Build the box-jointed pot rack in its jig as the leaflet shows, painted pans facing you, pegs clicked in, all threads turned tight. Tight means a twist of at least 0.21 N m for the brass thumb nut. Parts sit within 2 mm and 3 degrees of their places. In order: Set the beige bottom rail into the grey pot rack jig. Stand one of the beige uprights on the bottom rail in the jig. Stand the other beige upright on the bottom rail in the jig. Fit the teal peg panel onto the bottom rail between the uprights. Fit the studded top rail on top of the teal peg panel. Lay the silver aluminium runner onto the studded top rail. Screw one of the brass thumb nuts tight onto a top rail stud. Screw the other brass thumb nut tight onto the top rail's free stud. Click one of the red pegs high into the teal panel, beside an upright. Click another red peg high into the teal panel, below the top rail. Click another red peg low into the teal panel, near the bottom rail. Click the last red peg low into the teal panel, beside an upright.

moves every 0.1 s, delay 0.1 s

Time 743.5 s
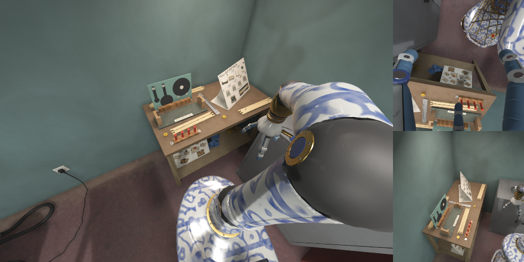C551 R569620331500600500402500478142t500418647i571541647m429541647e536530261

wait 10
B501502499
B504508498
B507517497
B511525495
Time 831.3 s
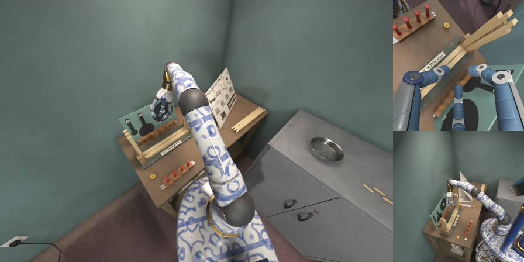C551 R451627379466583456414492550036t500475647i522513646m477513646e498566329

R542482517514495490500t500501500i499499500m501499500
R543483518515495490500t500506498i494496497m507496497
R543483518516495491500t500498501i503502502m498502502
R543483518515495490500
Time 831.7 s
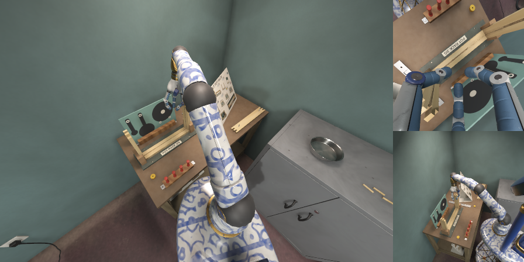C551 R470619387481595474410493542026t500479646i518510645m482510645e502558325

R543484518515495490500m496502502
R543485518516495490500
R542485517515496490500t500499500e504485483
R536487514513496491500e503489486
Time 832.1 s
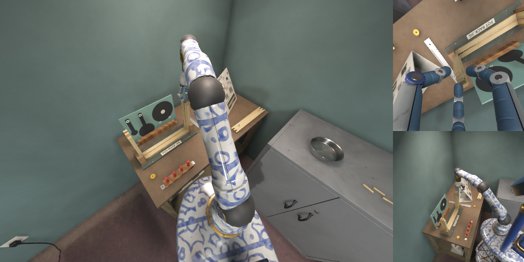C551 R490611396496600496406497534031t500477646i520512647m480512647e506551318

R527491512510496493500e504491488
R516495507506498496500e502495494
R505499502
hold
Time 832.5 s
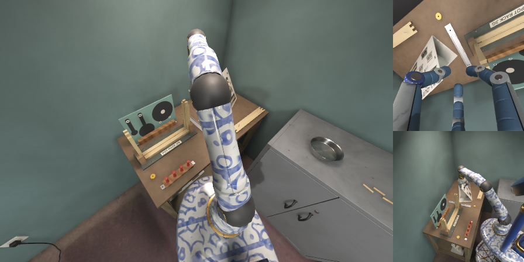C551 R502606402505599511405501530032t500476646i521512647m479512647e508547314

hold
hold
B499502499
B497506498
B494509496
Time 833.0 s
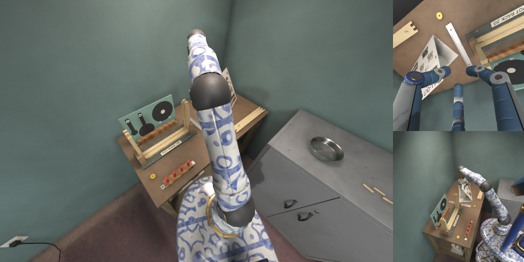C551 R502607402505599512405502530032t500476646i521512647m479512647e508547313

B492513494
B490517492
B488520491
B486523490
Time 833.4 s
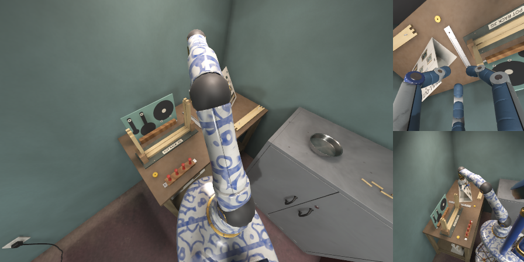C551 R502607402505599512405502530032t500476646i521512647m479512647e508547313

B484527488
B483530487
B481532486
B480534485
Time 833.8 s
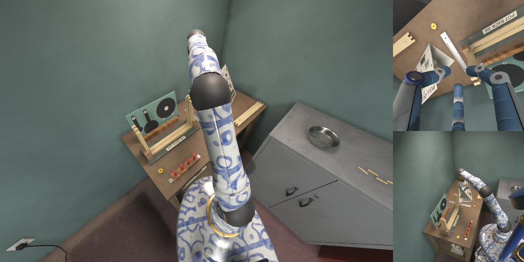C551 R502607402505599512405502530032t500476646i521512647m479512647e508547313

B479536484
B478538484
B477539483
B477540482
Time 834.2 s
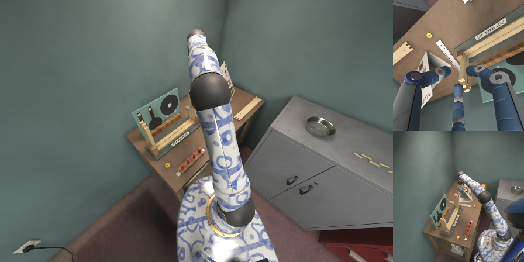C551 R502607402505599512405502530032t500476646i521512647m479512647e508547313

B476540482
B476541482
B476541482
B477540483
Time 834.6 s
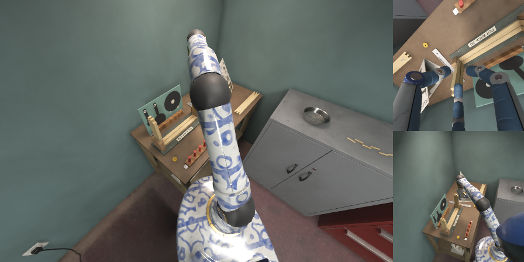C551 R502607402505599512405502530032t500476646i521512647m479512647e508547313

B478539483
B478537483
B479536484
B480534485
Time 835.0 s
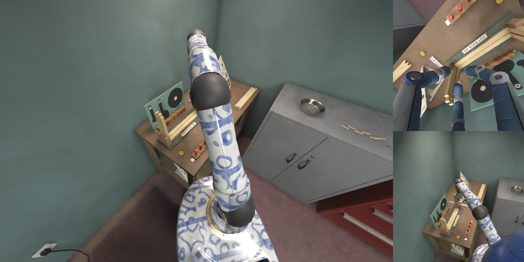C551 R502607402505599512405502530032t500476646i521512647m479512647e506547312

B481531486
B483529488
B485526489
B486523490
